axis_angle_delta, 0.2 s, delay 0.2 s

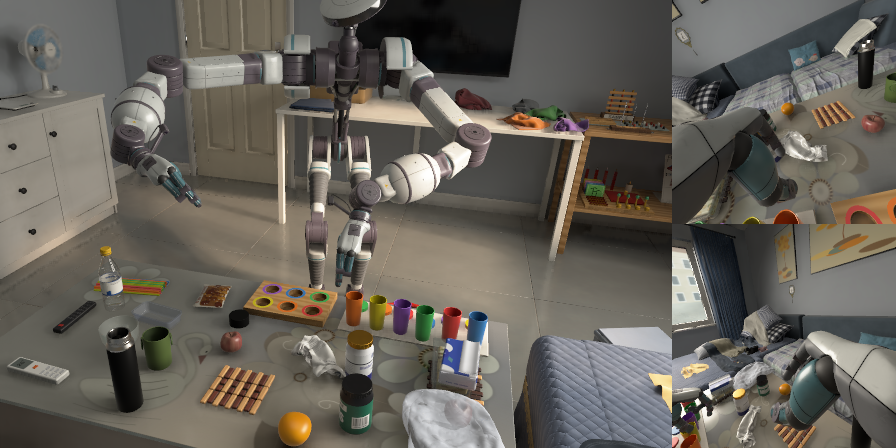R 863 -449 457, 5 69 -72, 94 20 26, 27, tips 21 25 153, 22 90 154, 9 54 93. L 826 -56 205, 6 -18 -98, -99 13 -9, 27, tips 21 -25 153, 22 -91 155, 9 -55 93. Camera 2145 -167 967, -91 7 -41, 6 100 3

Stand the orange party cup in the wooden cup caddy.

right position: 0.0 0.0 0.0; thumb: 0.0 0.0 0.0; index: 0.0 0.0 0.0; middle: 0.0 -0.1 0.0
left position: -0.8 1.0 0.5; rotation: 0.40 0.05 -0.91 17.6; thumb: 0.0 0.0 0.0; index: 0.0 0.0 0.0; middle: 0.0 0.0 0.0
